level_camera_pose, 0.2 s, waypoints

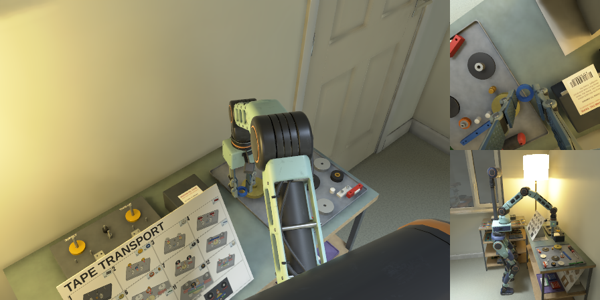R 47 940 813, 1 100 0, -91 1 -41, 33. Base. Camera 1056, 0 70 72, 100 0 0
R512735453501600500409501459033 B500500500

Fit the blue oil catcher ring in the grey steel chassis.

R499733457500600501405500468027
